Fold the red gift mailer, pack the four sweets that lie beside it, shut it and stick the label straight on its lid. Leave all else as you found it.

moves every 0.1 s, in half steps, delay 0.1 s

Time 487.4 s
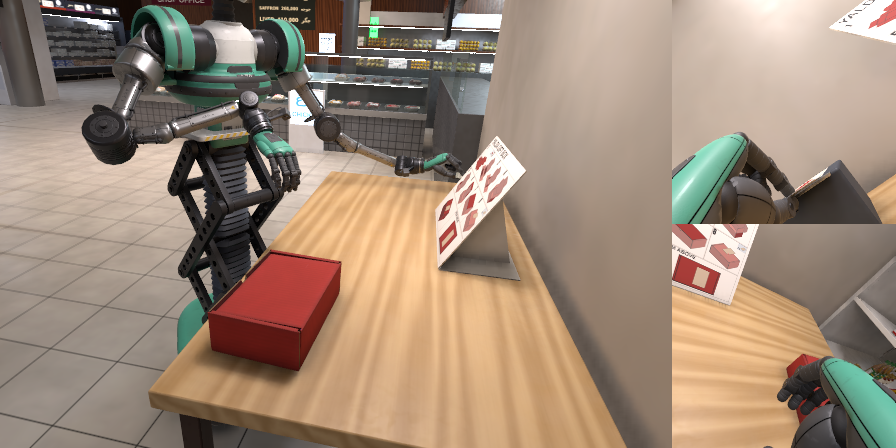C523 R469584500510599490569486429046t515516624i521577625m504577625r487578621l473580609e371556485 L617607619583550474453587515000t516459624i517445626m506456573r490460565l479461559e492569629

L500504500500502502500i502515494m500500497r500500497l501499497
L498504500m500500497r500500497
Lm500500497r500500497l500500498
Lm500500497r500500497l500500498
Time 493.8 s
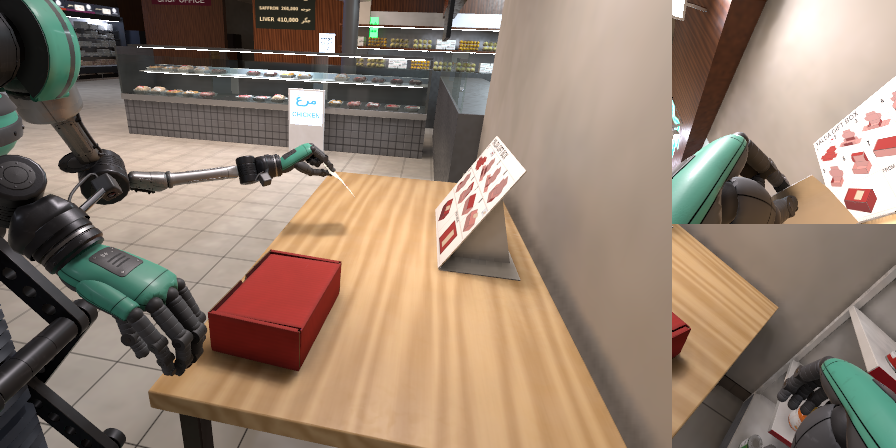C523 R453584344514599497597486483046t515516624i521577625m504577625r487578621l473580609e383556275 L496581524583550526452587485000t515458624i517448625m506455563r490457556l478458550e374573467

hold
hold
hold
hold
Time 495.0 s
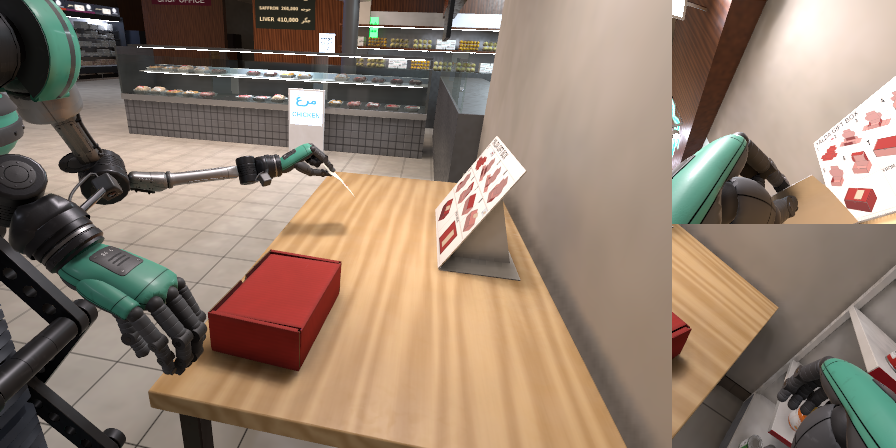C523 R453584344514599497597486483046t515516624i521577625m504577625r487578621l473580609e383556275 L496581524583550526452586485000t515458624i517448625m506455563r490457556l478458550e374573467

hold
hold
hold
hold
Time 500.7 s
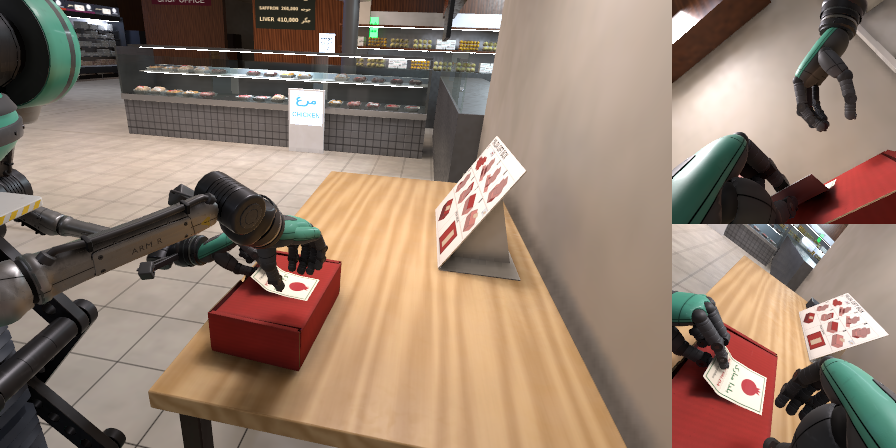C523 R483587392509598519543479588031t515524624i521570625m504570625r487570621l473573609e415547297 L469602419584550477450586505000t516458623i517448625m506455563r490457556l478458550e338574435

hold
hold
hold
hold
R503510537494494501500t500498500i500502500m500502500r500502500l500502500
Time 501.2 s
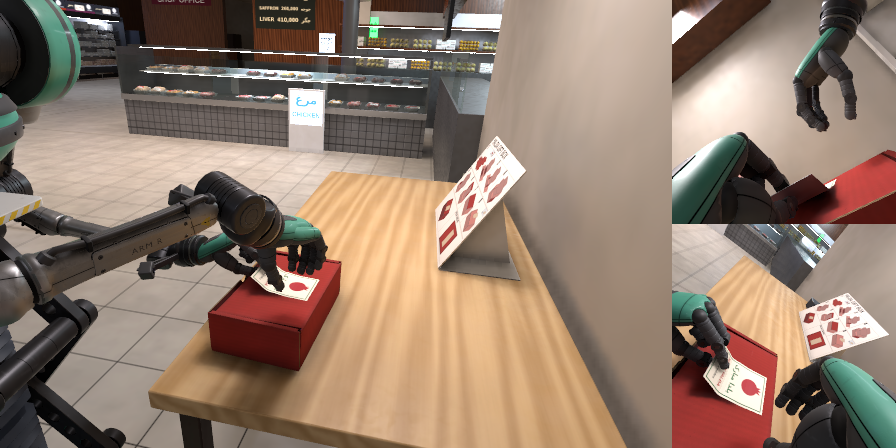C523 R483587392509598519543479588031t515524624i521570625m504570625r487570621l473573609e415547297 L469602419584550477449586505000t516458623i517448625m506455563r490457556l478458550e338574436

R509522575488488500500
R510526593484486499500
R508528589484486499500
R506528566488490500500
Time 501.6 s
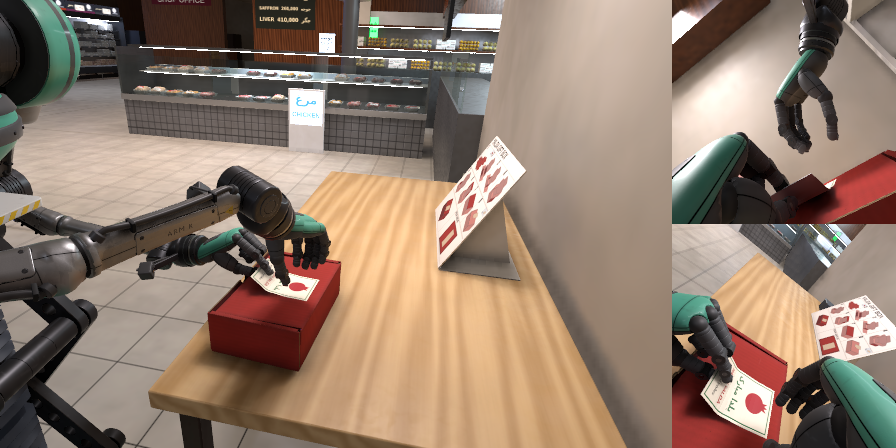C523 R484591404508599512537486592034t515522624i521572625m504572625r487572621l473574609e420546311 L469602419583550477449586505000t516458623i517448625m506455563r490457556l478458550e338574435

R503528537492494499500
R501530514
R499530504
R500526500
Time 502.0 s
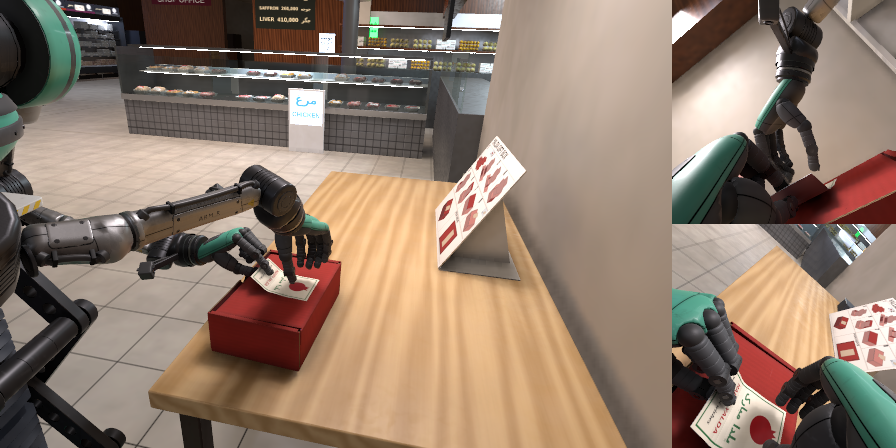C523 R485597413507600506532492594035t515522624i521572625m504572625r487572621l473575609e422545323 L469602419584550477449586505000t516458623i517448625m506455563r490457556l478458550e338574435

R500520500
R500518500
R500516500
R500512500
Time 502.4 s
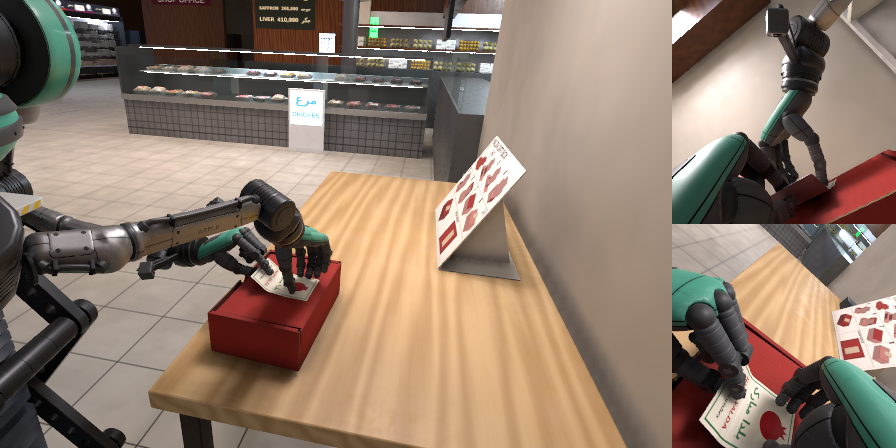C523 R485602413508600506532492594035t515522624i521572625m504572625r487572621l473575609e421546324 L469602419584550477449586505000t516458623i517448625m506455563r490457556l478458550e338574436

hold
hold
hold
Lt501494498i501506498
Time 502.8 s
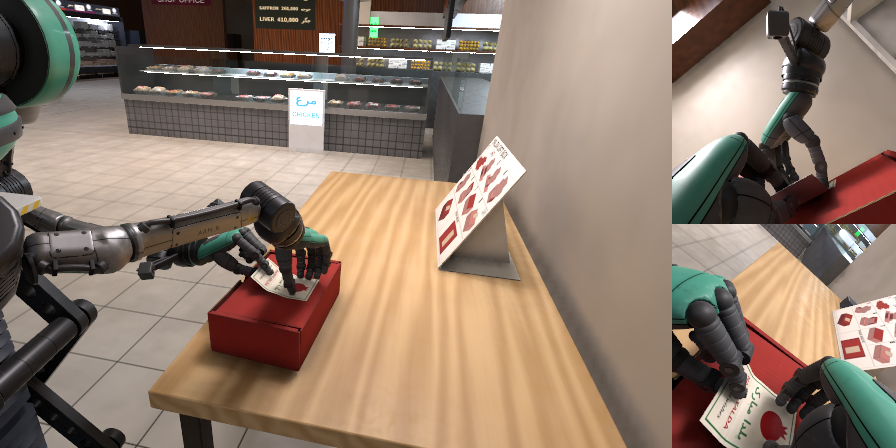C523 R485602413508600506532492594035t515522624i521572625m504572625r487572621l473575609e421546325 L469602419584550477450586505000t516458623i517448625m506455563r490457556l478458550e338574435

Lt499500500i500501500
Lt500501500i500499500
Lt500502500i500498500
Lt501502500i500498500
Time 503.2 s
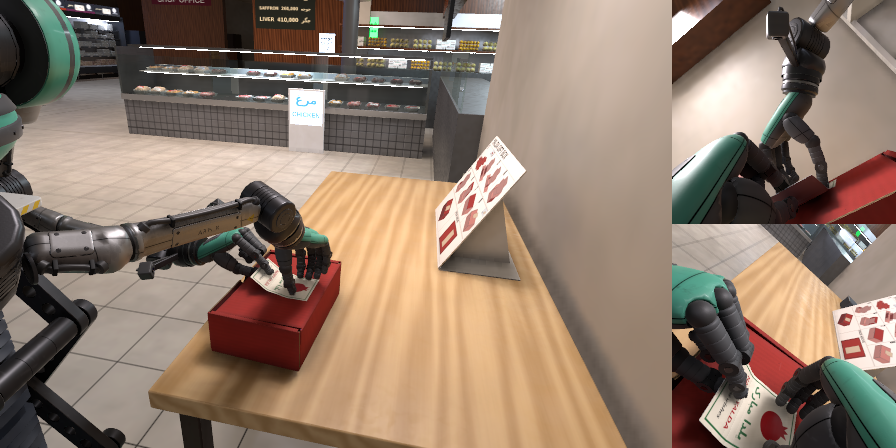C523 R485602413508600506532492594035t515522624i521572625m504572625r487572621l473575609e421546325 L469602419584550477450586505000t515459623i516447625m506455563r490457556l478458550e338574435

Lt500503500i499497500
L500500500t500504500i499496500
Lt500504500
Lt501503500i500498500
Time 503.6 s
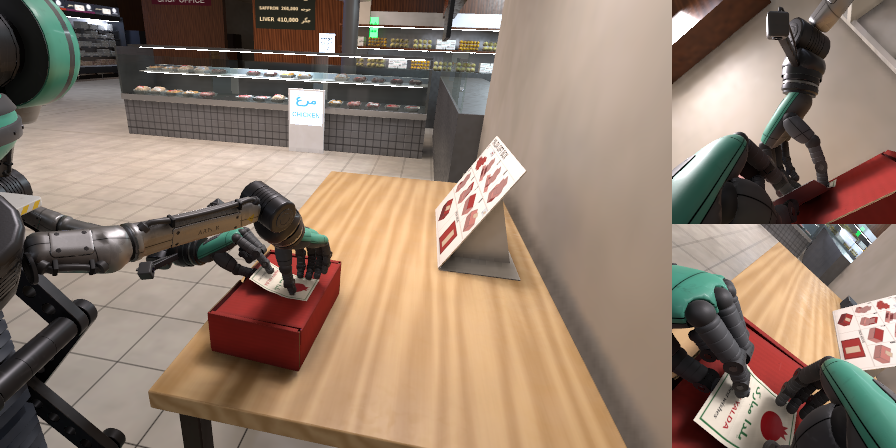C523 R485602413508600506532492594035t515522624i521572625m504572625r487572621l473575609e421546325 L469602419584550477450586505000t515463623i516444625m506455563r490457556l478458550e338574435

hold
L504496501503500509500
L509488497506500525500
L513484498510500536500t501499500
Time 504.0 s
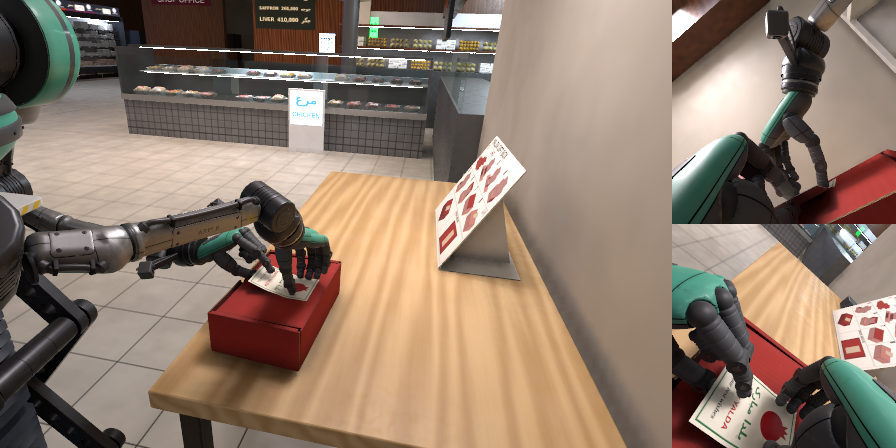C523 R485602413508600506532492594035t515522624i521572625m504572625r487572621l473575609e421546325 L469602419582552478448585505002t516466623i516443625m506455563r490457556l478458550e338574437

L511486498511500539500e534484638
L508490499511498539500
L506492501511498539500t502499500
L498498502511500539500t501499500e592450632
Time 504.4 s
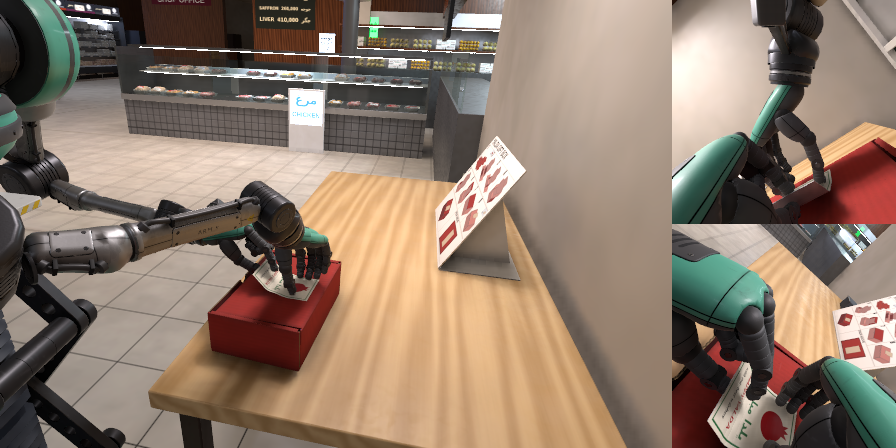C523 R485602413508600506532492594035t515521624i521572625m504572625r487572621l473575609e421546325 L470599418566574483427568511001t516465623i516443625m506455563r490457556l478458550e344571463

L489500504510500534500
L481500507508500526500
Rt500500501 L474498508505500517500t499501500i499499500m500500501r500501501l500500501
L479498506503500509500i499498500m500502504r500502504l500502504e504478523
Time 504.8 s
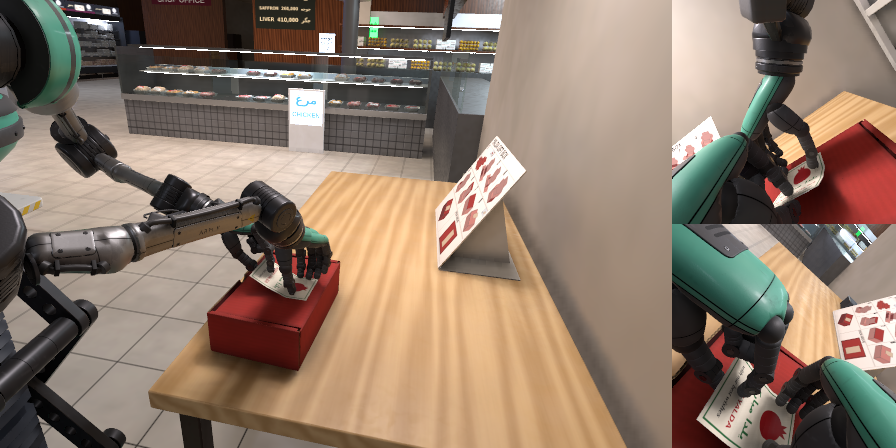C523 R485602414508600506532492594035t516522624i521572625m504572625r487572621l473575609e421547325 L468600419546588488413547514000t517463623i516443625m506455563r490457556l478458550e359562483

Lt498502501i499497500m500501503r500501503l501503504
L500502502t499502501i500498500m500501507r500501506l501501503
R500510498t500499500 Lt499502501m500500505l500500502
Lm500500503l500500502
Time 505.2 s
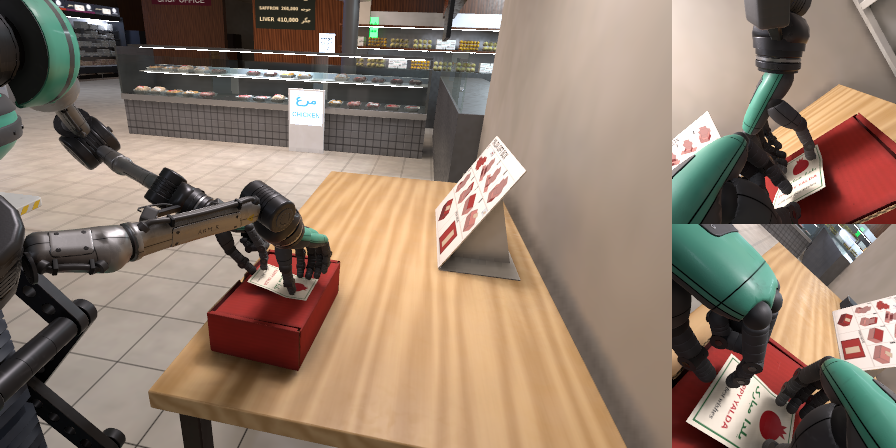C523 R485602414508600506532492594035t515522625i521572625m504572625r487572621l473575609e421546325 L464600420543590489411544515002t515465624i516440625m506457568r490459560l478460554e359559486

Lm500500502r500500502
Rt499499500 Lm500500502r500500502l500500502
Lm500500502r500500502
Lm500500502l501500502
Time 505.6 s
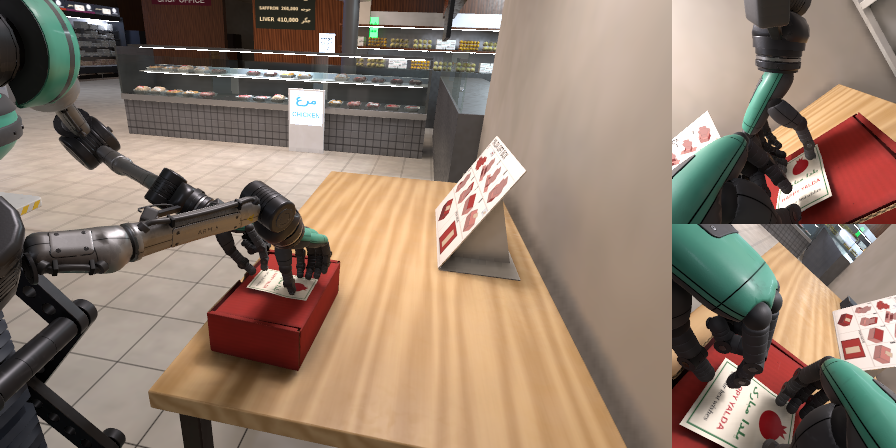C523 R485602414508600506532492594035t515522625i521572625m504572625r487572621l473575609e421546325 L464600420543590489411544515003t515467624i516440625m506457572r490459564l478460557e359559486

Lr500501501
hold
Rt499498500 Ll500500501
L502498502
R500508498502498500500 L499478506e524466535
R498508498502496500500 L496460509e550434564
L497468508e553432556
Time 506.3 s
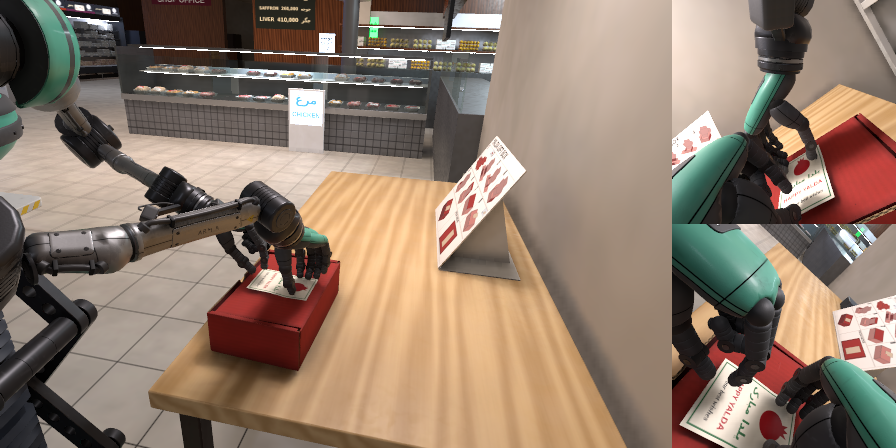C523 R485602414508600506532492595035t515522624i521572625m504572625r487572621l473575609e421547325 L464598421543590489411544515003t515467624i516440625m506457574r490460566l479460559e361557489

Le544450536
Le539462523
L501498504t500503500i499497500e537460523
Rt500498501 L501490539t500508500i499492500e530420538
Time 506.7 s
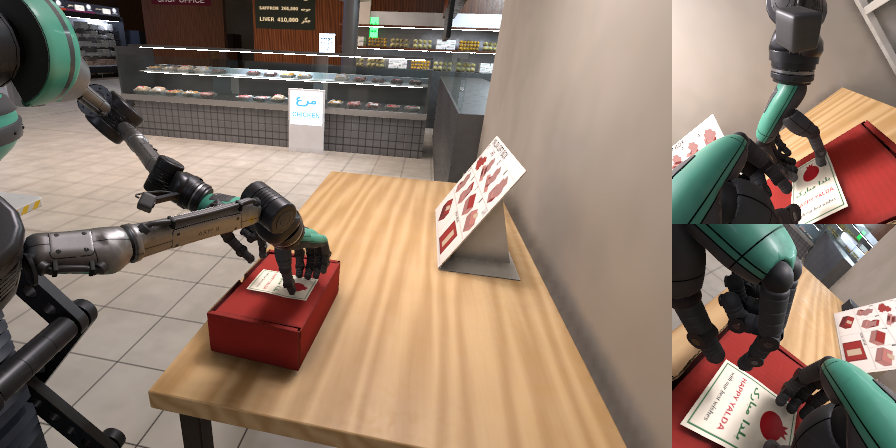C523 R485602414507600506530492595035t514522624i521572625m504572625r487572621l473575609e421547325 L464594422543590490412544515003t515467624i516440625m506457574r490460566l479460559e371545498

R498508498 L500482579t500513500i499487500
R487510502t501497501 L497478595t500517500i500483500
R473510505 L498478591t500518500i500482500
R460510507 L500478591t500518500i500483500e560318494
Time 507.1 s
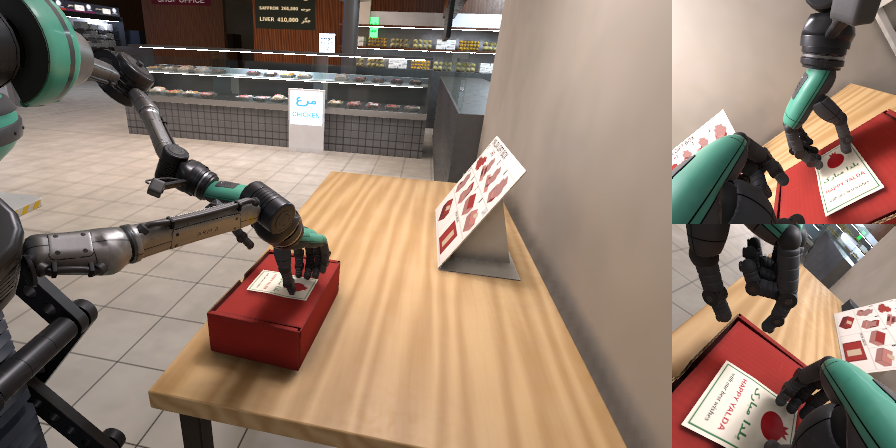C523 R484602414508600506530492595034t512522624i521572625m504572625r487572621l473575609e421547324 L463591435543590490412544515023t515479625i515426625m506457574r490460566l479460559e377521507

R458510509t505497501 L501476596e534350480
R455510510t506497501e493508482 L501480575e507410483
R454510510t507497501 L500492536500500502500
R454510510
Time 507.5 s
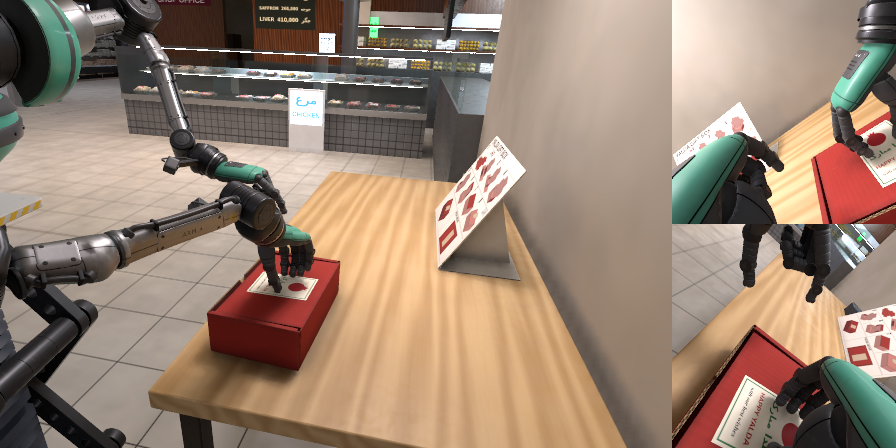C523 R476602416508599506530492595035t511522624i521572625m504572625r487572621l473575609e420549321 L464586453543590489412544515048t515497625i515410625m506457574r490460566l479460559e385490504

R455510510t506498500
R468506507
R481500503t504501500i500499500m500499500r500499500
R490498500t500507500i500493500m500493500r500494500l500494500
